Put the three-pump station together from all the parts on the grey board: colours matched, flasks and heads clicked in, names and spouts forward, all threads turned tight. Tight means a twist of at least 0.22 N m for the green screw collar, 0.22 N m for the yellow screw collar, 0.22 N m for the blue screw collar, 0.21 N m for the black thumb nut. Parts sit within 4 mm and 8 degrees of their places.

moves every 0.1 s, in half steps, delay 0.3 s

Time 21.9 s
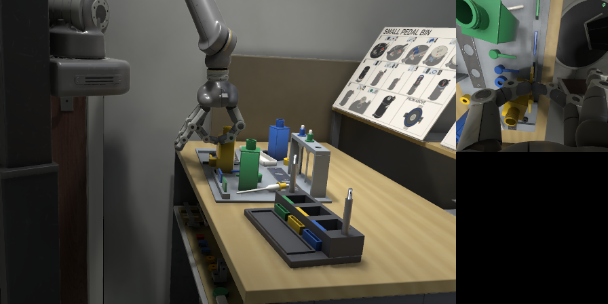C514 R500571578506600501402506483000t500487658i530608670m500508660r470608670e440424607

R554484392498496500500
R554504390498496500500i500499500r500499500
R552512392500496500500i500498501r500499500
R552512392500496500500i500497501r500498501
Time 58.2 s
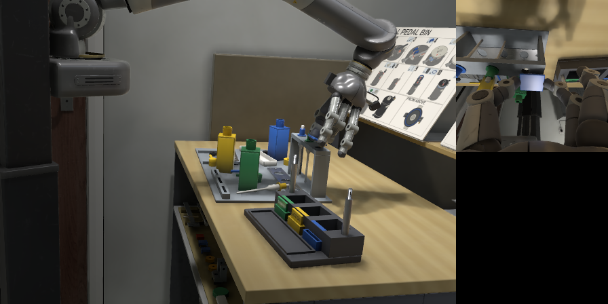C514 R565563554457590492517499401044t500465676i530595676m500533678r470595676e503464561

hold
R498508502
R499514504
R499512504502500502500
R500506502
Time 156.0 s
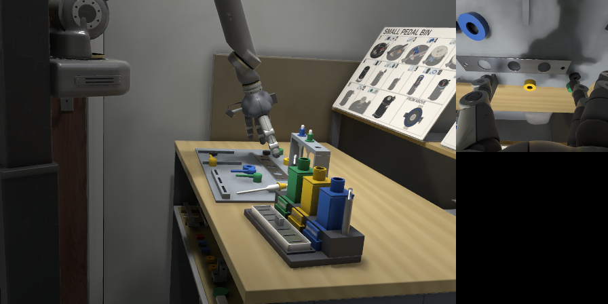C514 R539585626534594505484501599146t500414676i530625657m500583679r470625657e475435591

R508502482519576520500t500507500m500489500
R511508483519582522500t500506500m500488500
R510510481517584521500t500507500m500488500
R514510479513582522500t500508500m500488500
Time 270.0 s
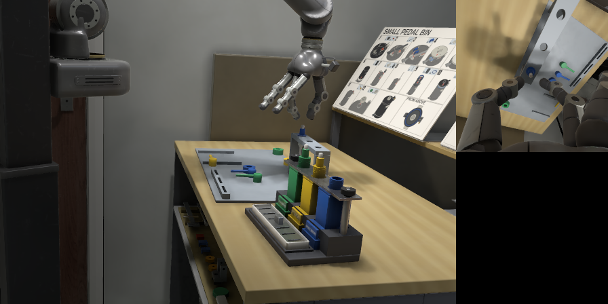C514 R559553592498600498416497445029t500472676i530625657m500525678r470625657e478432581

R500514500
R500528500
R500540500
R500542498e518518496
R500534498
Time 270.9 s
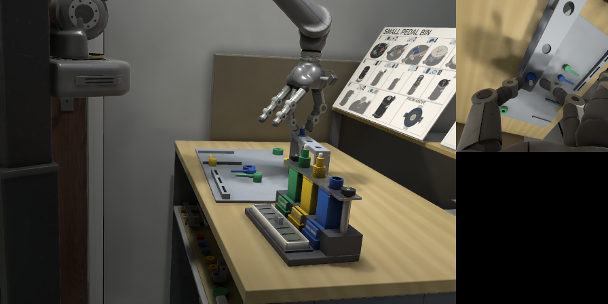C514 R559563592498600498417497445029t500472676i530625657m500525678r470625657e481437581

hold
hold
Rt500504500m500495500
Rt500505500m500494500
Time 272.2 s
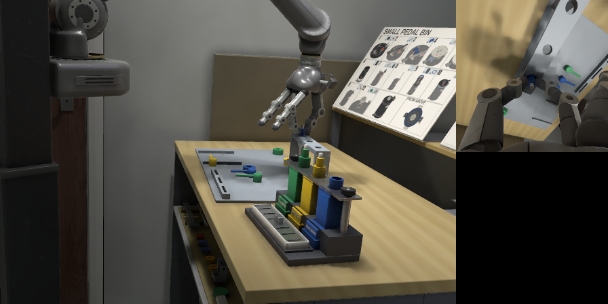C514 R559564592498600498417497445012t500480676i530625657m500515679r470625657e482437582

Ri500492506r500492506
Ri500492506r500492506
Ri500492505r500492506
Ri500492505r500492505
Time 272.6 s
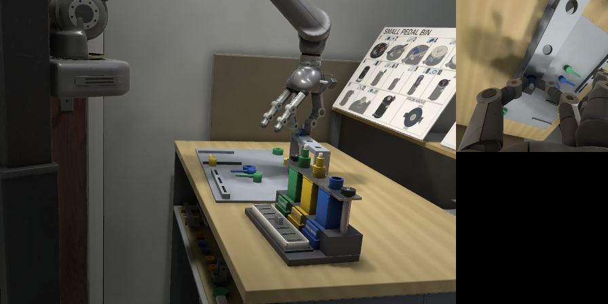C514 R559565592498600498417497445010t500481675i530615664m500514678r470616664e482437582

R500496500i500492505r500493505
R500478500i500492505
R500456500i500492504r500497502
R498424500r500502498
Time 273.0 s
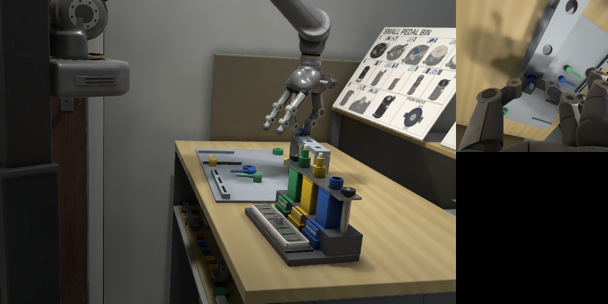C514 R559564592498600498416497445010t500481675i530606671m500514678r470606671e482437581

R498398500
R500382500i500496501r500500499
R501382494r500495503
R501400459500500502500i500498501r500493504
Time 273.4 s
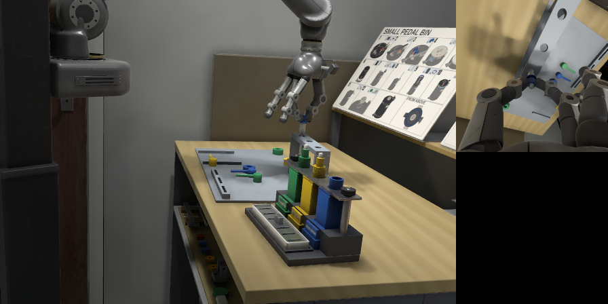C514 R559549592498600499416498445010t500481675i530598675m500514678r470606671e476430580

R501426420
R500454389
R498476380e497480447
R500490377500502500500e501486449
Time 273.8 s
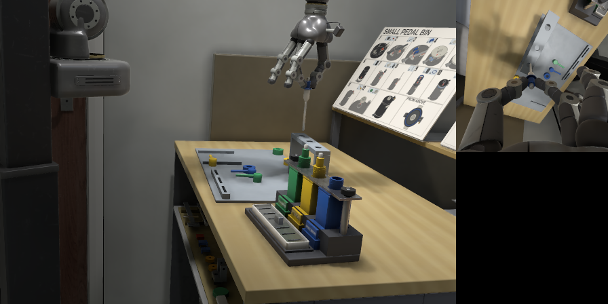C514 R559527583498600499416498445010t500481675i530595676m500514678r470600674e469422574

R501494375r500498501e504492454
R499496375e507496456
R499496375498502500500
R499494375
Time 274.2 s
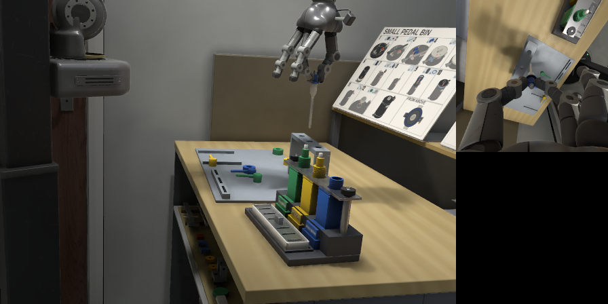C514 R559523556498600499416498446010t500481675i530595676m500514678r470599675e469418563

R500494377500502500500
R500496377500502500500
R499496375
R499494375
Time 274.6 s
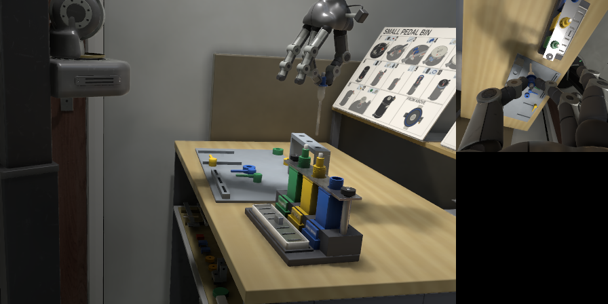C514 R559522529498600499416498447010t500481675i530595676m500514678r470598676e471419553

R500496377498502500500
R500500377
R500504379
R498512390500502498500
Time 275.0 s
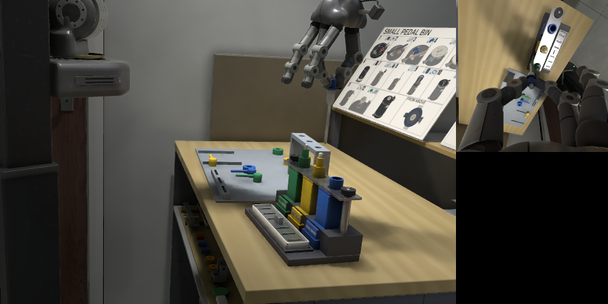C514 R559521501498600499415497448010t500481675i530595676m500514678r470598676e476423543

R498520408e517526447
R500528443
R500530473
R501520496
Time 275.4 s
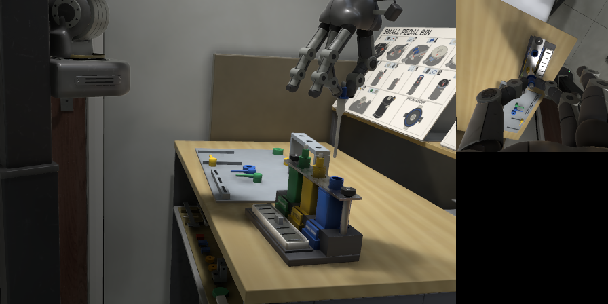C514 R559524477498600499414498448010t500481675i530595676m500514678r470598676e481429531

R500510502
hold
hold
hold
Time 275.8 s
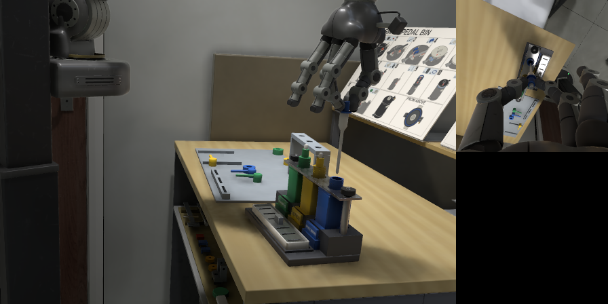C514 R559529474498600499414498448010t500481675i530595676m500514678r470598676e483431529

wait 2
R500508500
R500516500
R500526500
R502534500
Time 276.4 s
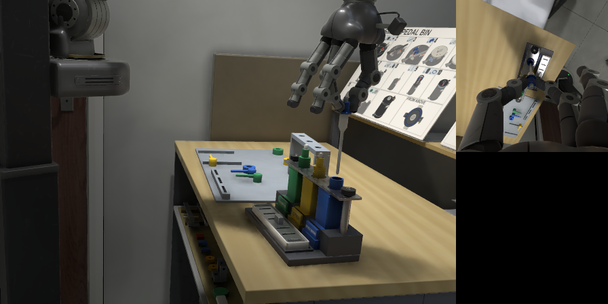C514 R559529474498600498414498448010t500481675i530595676m500514678r470598676e483431529

R500550500
R500566500
R498576500
R500574500
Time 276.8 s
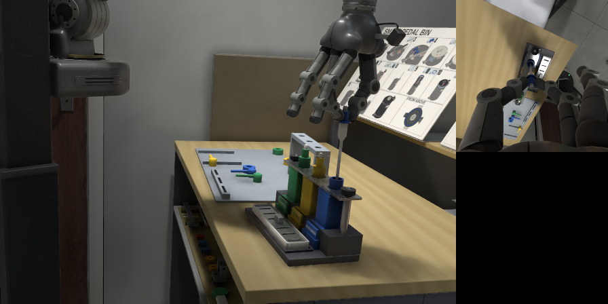C514 R560535474498600498414498448010t500481675i530595676m500514678r470598676e485434528

R500566502
R500556502
R498542500
R498526500
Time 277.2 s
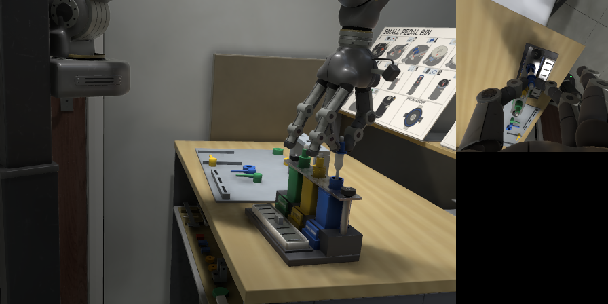C514 R560552474498600499414497448010t500481675i530595676m500514678r470598676e490440527

R500512500
R500506500
hold
hold
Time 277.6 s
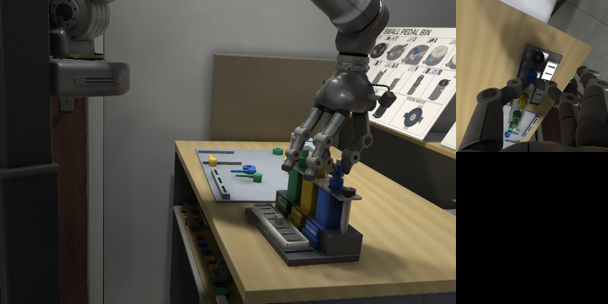C514 R559560474498600499414498448010t500481675i530595676m500514678r470598676e491443526

hold
Rt500505498m500492497
Rt500499500m500499500
Rt500498500m500501500
Rt500497500m500503500
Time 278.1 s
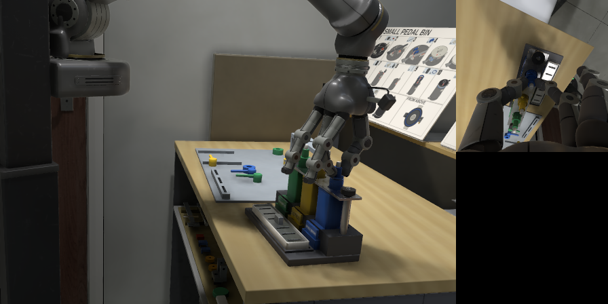C514 R560560474498600498414498448010t500481675i530595676m500515678r470598676e491443526

Rt500497500m500504500
Rt500494500i500509496m500508500r500508496
Rt500496500i500517491r500516491
Ri500517490r500519487
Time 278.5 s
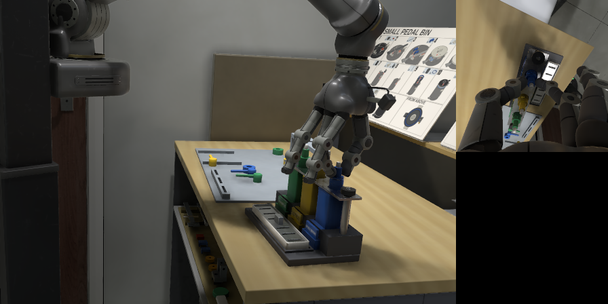C514 R560560474498600498414498448016t500478676i530595676m500518678r470598676e491443526

R500496500t500497500i500516489m500504500r500514489
R500480502t500489500i500514489m500511500r500509493
R498460509500494500500t500489500i500511492m500511500r500508493
R487448542502468500500r500505496e466452514
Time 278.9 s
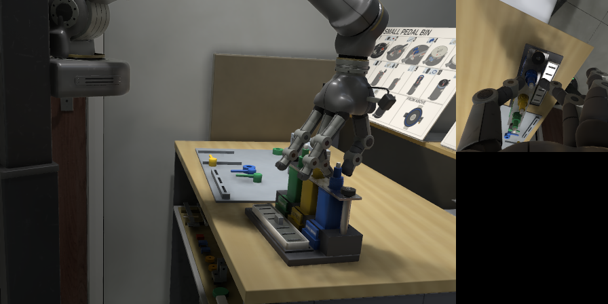C514 R560560474498600498414498448028t500474676i530613666m500525678r470614666e491443526

R476450579502440500500i500503498r500505496e452434525
R468464605502422500500i500501499e448432534
R467482620502412500500r500505496e450440533
R465496622502410502500r500504497e453450529
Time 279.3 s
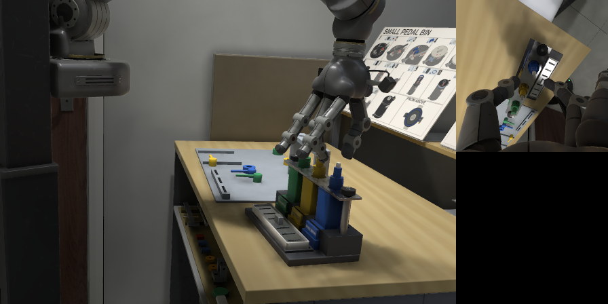C514 R557550483499600499429499430048t500463676i530624657m500535678r470619662e485433530

R465500622502410502500i500503497e458458524
R465500620502408500500
R465500622502408500500
R465502622502410500500
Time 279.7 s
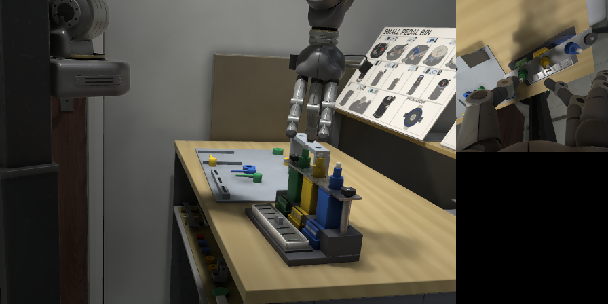C514 R549548509500600499489499401049t500463676i530622659m500535678r470623658e474421537

R465502622502410500500
R465502620502410498500
R463502621502408498500
R465500620500408498500
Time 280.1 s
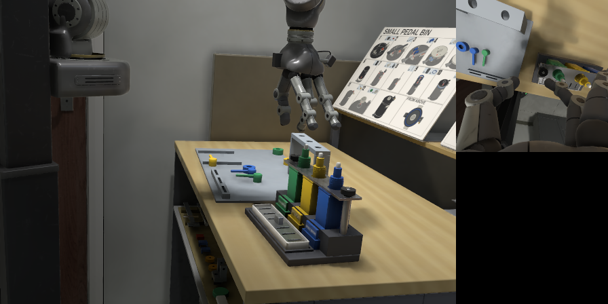C514 R542549536501600500557499418049t500463676i530622659m500535678r470624657e466415542

R465502622500410498500
R465504620500410498500e493498514
R465510620500410498500
R467530612500416498500
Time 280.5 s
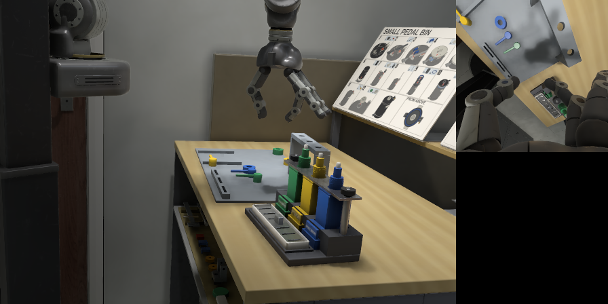C514 R534549563503600501597497474049t500463676i530622659m500535678r470625657e462412547

R472554604502422498500
R478582585502438498500
R483600561500456498500
R488604537500474498500
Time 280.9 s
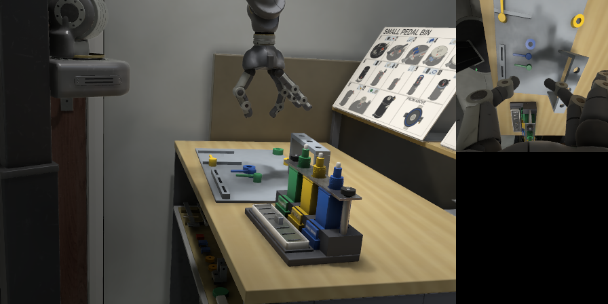C514 R527556588504600502592496539049t500463676i530622659m500535678r470625657e465415552

R494596520502486498500
R499574504
R500548498502500500500
R502526498
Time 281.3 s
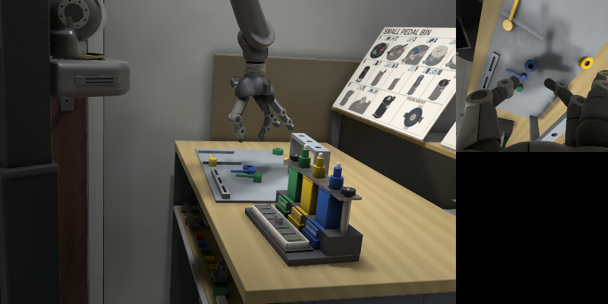C514 R524577598504600503579495561049t500463676i530622659m500536678r470625657e479426561

R500512500
hold
R500500498
hold
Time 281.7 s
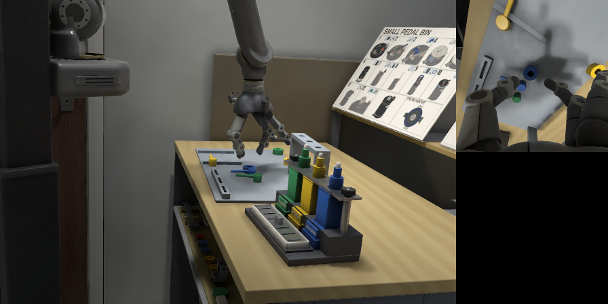C514 R524584598504600504579495561049t500463676i530622659m500536678r470625657e483431563

hold
hold
R500514500
R500528500
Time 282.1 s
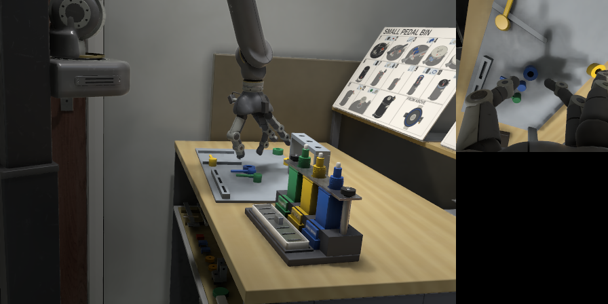C514 R524585598504600504579495561049t500463676i530622659m500536678r470625657e483431563

R500540498
R500542498
R500534500500500498500
R500522500
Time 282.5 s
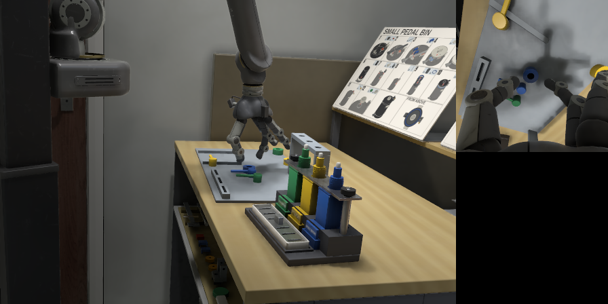C514 R524590598504600504579495561049t500463676i530622659m500536678r470625657e485434564

R500512500
R502506500
hold
hold
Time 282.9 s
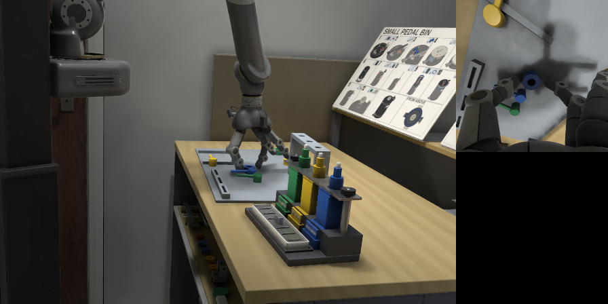C514 R524596598505600504579494561049t500463676i530622659m500536678r470625657e488438567

hold
Rt500505500i500502498m500495500
hold
Rm500495500
Rt500505500m500495500
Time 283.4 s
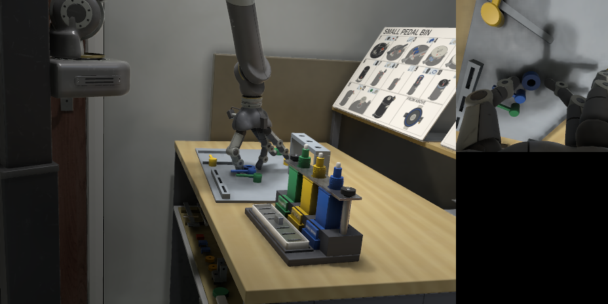C514 R524596598505600504579494561048t500463676i530622659m500535678r470625657e488438567

Rm500496500
Rm500495499r500499501
Rt500506499i500499500m500490497r500494505
Rt500509497i500495504m500485495r500493506
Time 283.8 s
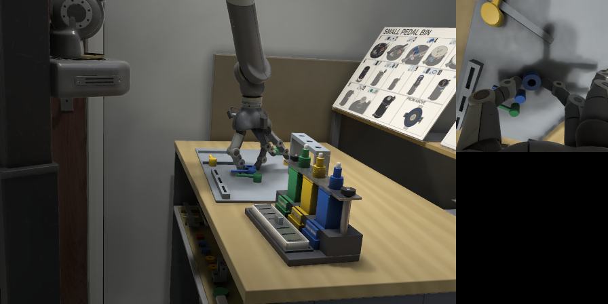C514 R524596598505600504579494561036t500469676i530621660m500528678r470625657e488438567

Ri500493505r500492506
Rt500510497i500494504m500486496r500492506
Ri500497502r500492506
Ri500499500r500492505
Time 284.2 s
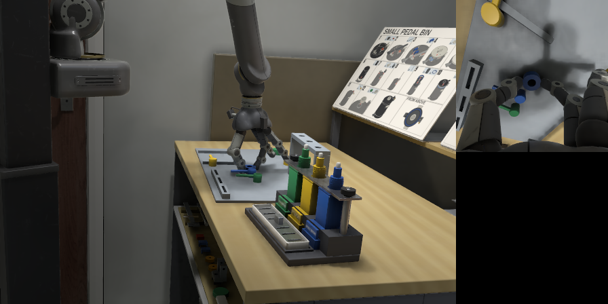C514 R524596598505600504579494561032t500471675i530613667m500526677r470618663e488438567

Rr500492505
R500488500r500492505
R500468500r500492505
R500438498r500492504
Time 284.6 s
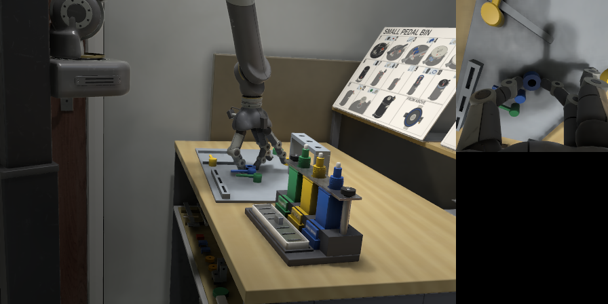C514 R524596598505600504579494561032t500471675i530603673m500526678r470608669e488438567

R499408496e458442458
R502388491r500495502
R504378483
R507378474498502502500
